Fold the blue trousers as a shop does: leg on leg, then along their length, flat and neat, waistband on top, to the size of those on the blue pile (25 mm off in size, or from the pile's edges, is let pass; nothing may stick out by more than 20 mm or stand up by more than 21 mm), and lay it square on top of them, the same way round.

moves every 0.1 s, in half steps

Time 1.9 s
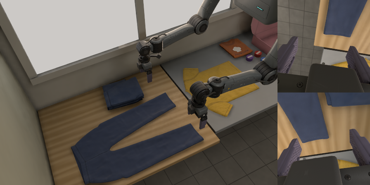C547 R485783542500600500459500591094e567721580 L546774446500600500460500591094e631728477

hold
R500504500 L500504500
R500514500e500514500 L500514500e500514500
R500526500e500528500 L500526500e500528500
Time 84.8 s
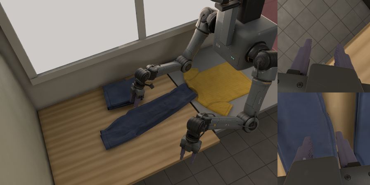C547 R461820520468592478456506590045e549798582 L531815413479591464413500550045e618801458

R486504516
R496500503
R500498500
hold
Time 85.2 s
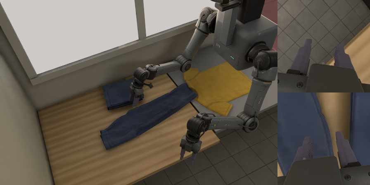C547 R460820521468592479457506590045e548797583 L531815413479591464413500550045e618801458

hold
L496502503
L485506510500502498500
L467510524500506498500e478502515
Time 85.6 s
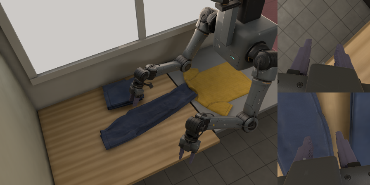C547 R460820521468592479457506590045e548798583 L529816414480591465414501551045e617801458

L447514537500510498500e466502526
L428518555501516496500e455500532
L414518571503520496500e447496537
L404518588502522500500e442492543
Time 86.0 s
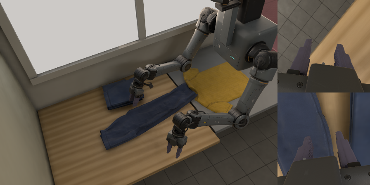C547 R460820521468592479457506590045e548798583 L512820428478592468421502561045e608801465

L397514607502526500500e439488548
L397510624504530503500
L401504634505532505500
L411500639505532505500
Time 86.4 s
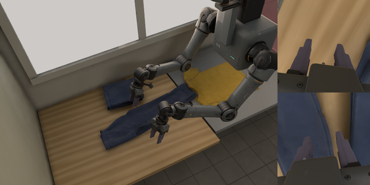C547 R460820521468592479457506590045e548797583 L490822455470592476437499578045e594797476

L426496635506530503500e448476546
L441492623506528503500e455476538
L458490605506524503500e465480534
L471492583506520503500e476484527
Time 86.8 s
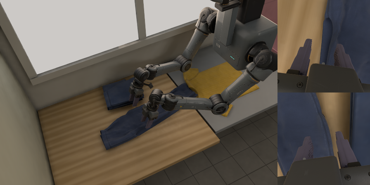C547 R460820521468592479457506590045e548798583 L478820481465592486453496588045e584792485

L485496552504512503500e486490516
L493498521502506500500
hold
hold
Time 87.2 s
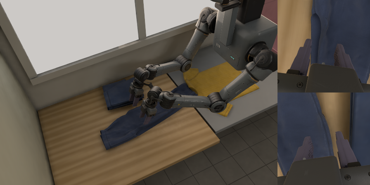C547 R460820521468592479457506590045e548798583 L476820486464593489457494590045e582791487

hold
R500502500500500500507 L502502500500500500517
R500508498500500498500 L500508500
R500516498501500496500 L500516500502500498500
R501522496503500494500 L500522500503500494500
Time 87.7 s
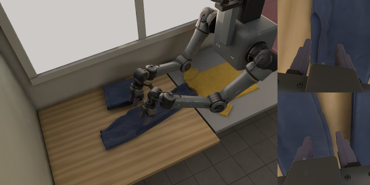C547 R460822521469593479457506590048e548797583 L477822486464593489457494590053e582791487

R501526496503500492500 L500526500503500492500
R501528496503498492500 L498528500503500494500
R501532496503498492500 L498530498503500494500
R501532496503500494500 L498530498503500494500
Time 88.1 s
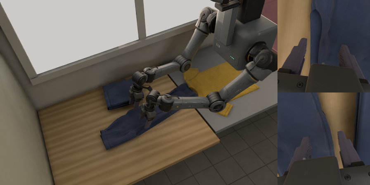C547 R460828520475595481457506590052e547796581 L476828486469595491457494590062e581790487

R501528496503500494500 L498528500503500494500
R501522496501500494500 L500524500503500494500
R501518496501500496500 L500518500503500496500
R500516498 L498514500
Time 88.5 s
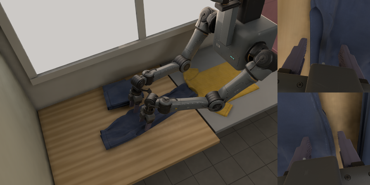C547 R460833519478596482457507590052e546795580 L476833486473596493457494590062e579788487

R500514500 L500512500
R500512502 L500512500
R500514502 L500514500
R500514500 L500514500
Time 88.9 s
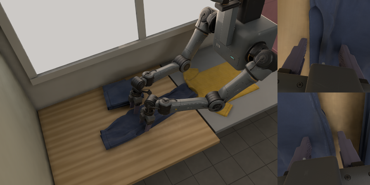C547 R460836519478596482457507590052e546795580 L476836486473596493457494590062e579788487

R500514500 L500514500
R500512500 L500512500
R500510500 L500510500
L500506500
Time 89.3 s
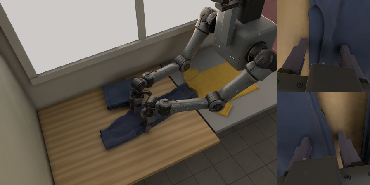C547 R460839519478596482457507590052e546795581 L476839486473596493457494590062e580788487

R500502500
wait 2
R502502500 L500502500
R502504500 L500504500
R500504500 L500504500
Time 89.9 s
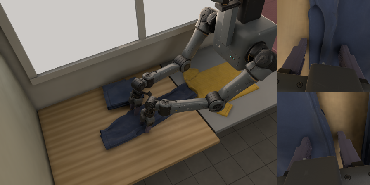C547 R460839519478596482457507590052e546795581 L476839486473596493457494590062e580788486

R500506500 L500506500
hold
hold
R502506498500500498496 L500504502500500498494
R503506496 L499504504
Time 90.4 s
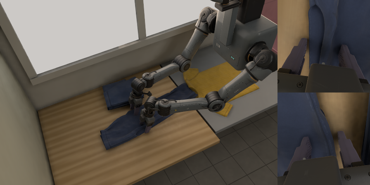C547 R460839519479596483457507590052e546795581 L476840486474596493457494590062e579788487

R503504494498500498491 L497504506502502500489
R505504493 L499504506
R505504491496498499485 L499504506502500500490
R505504493 L499506504
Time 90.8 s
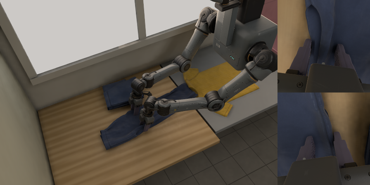C547 R460839518480596481457509590038e546795580 L475840487473596495457493590046e579787487

R504504497498500498494 L499506506502500500491
R505504495496500497500 L499504508502500500490
R503506496496500499496 L502506502502500500495
R505506495496500499500 L501506504504500501500
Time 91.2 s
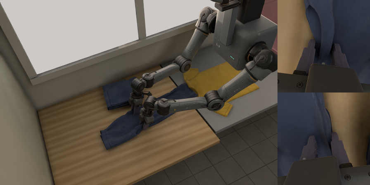C547 R461839517480596479457511590029e547795579 L474840488472596497458491590033e578787488

R505506493496500497493 L501506504504500501494
R507504493494500497500 L501506508504500503500
R505504495492500497495 L501506506506500503494
R505504495492500497500 L501506508508500503500
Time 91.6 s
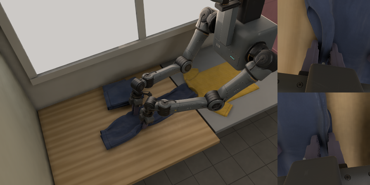C547 R461839516482595475458516589019e548795578 L474839489471596501458486590022e579788489

R504506497493500495494 L499506508508498503494
R505506495491500495500 L499506510510500503500
R504506497492500497495 L501506508510500503493
R505506493 L501506510508500503500
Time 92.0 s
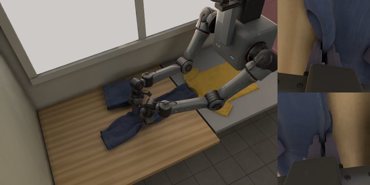C547 R462839515485594470458522588011e549795576 L473839491468594506458480588013e579789490

R505504495500500500496 L501506506504500501495
R505504495 L501506504
L501504504502500500495
L501504504502500500495
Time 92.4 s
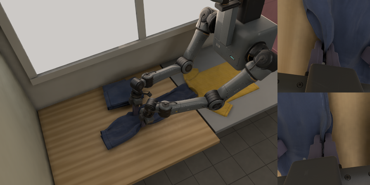C547 R462839514485594470458522588008e549795576 L473839491468594508458478588010e579789490

L502506502500500500495
L502506502500500500495
L504506503500500500495
hold
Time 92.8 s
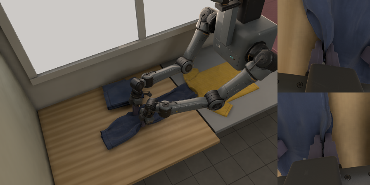C547 R462839514485594470458522588008e549795576 L473839492467594508458478588009e580789490

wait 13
L502508502
hold
hold
L504506501
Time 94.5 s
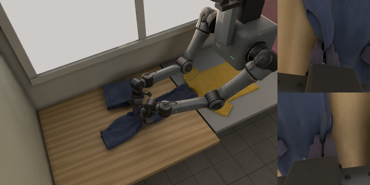C547 R462839514485594470458522588008e549795576 L473839491467594508458478588009e580789490

hold
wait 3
L502508502
hold
hold
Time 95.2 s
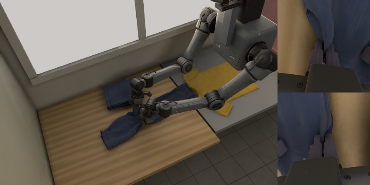C547 R462839514485594470458522588008e549795576 L473839491467594508458478588009e580789490

hold
L504506503
hold
hold
L502506500
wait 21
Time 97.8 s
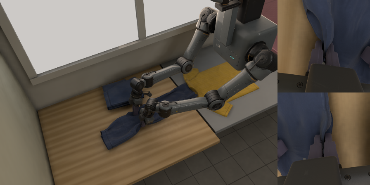C547 R462839514485594470458522588008e549795576 L473839491467594508458478588009e580789490

R504496499500498502500 L504498501
R504486499497498504500 L504486501498500502500
R504476499497500504500 L504476501497500504500
R502468500497500506500 L502468500497502506500
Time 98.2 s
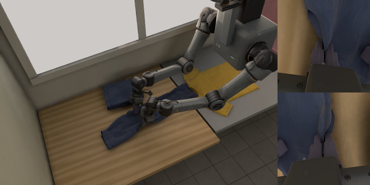C547 R463835514482593468457522588007e550796576 L474836492466594507459479589007e581790491

R502462500497498506500 L500460498497502506500
R502456500497498506500 L502456498497502506500
R502452500497500508500 L504454501497502508500
R504450501497500508500 L504450501495502507500
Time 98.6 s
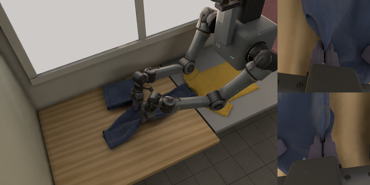C547 R463825514478591466456521587007e552797575 L474826491461592505461479590007e582792492

R506448501497498510500 L506446499495504507500
R504446499498498512500 L504444499493504509500
R506444499498500512500 L504446499492506511500
R506444501496500512500 L506444499492506511500
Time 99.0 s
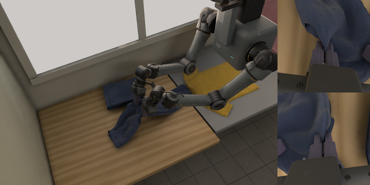C547 R465813514470588464453519586007e554798576 L476813491454589502467481592007e584793493

R506446501496498512500 L508444499493506509500
R506446501497498510500 L506446499493506509500
R506448501499498510500 L506448499493506509500
R506450501499498510500 L506450501493506509500
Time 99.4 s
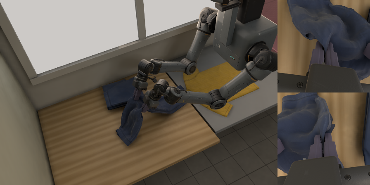C547 R466801514464585462450517585007e555798576 L477801491448585499472484595007e584794495

R506456501497500510500 L506456501495506509500
R506460501497500508500 L506460501495504507500
R506466501499500506500 L506466499495504505500
R504472501499500506500 L502472498495504505500
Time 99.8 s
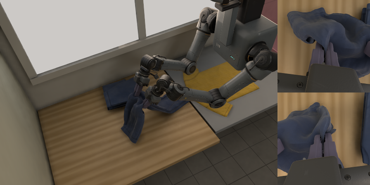C547 R468793515459582461449515585007e554798576 L479793491443582498476486596007e584793497

R502484502 L500484500
hold
hold
L500500498
hold
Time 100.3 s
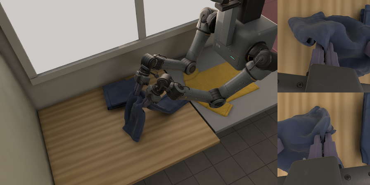C547 R468792515458582460449515585007e554798576 L479792491442582498477486596007e584793497

hold
hold
R500494500 L500494500
R500482500e500482500 L500482500e498480500
R498468500e502464500 L500466500e498464498
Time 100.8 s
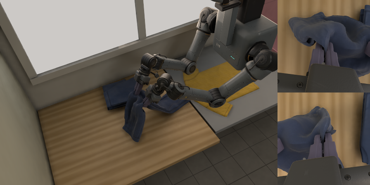C547 R468790515458582460449515585007e554797576 L479790491442582498477486596007e583792498

R498456500e500456500 L498454500e498454500
R500448500e496456497 L500450500e495454505
R500450500e496458497 L500452500e497458504
R500458500e500460500 L500458498e500462500
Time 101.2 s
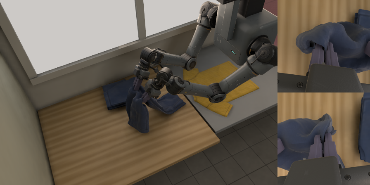C547 R468779515458582460449515585007e554787575 L478780491442582498477486596007e583782498

R500462500e500460500 L500460498e500460500
R500462500e500460500 L500462500e500460500
R498462500e500460500 L500462500e500462498
R500462500e500460502 L500462498e502462498
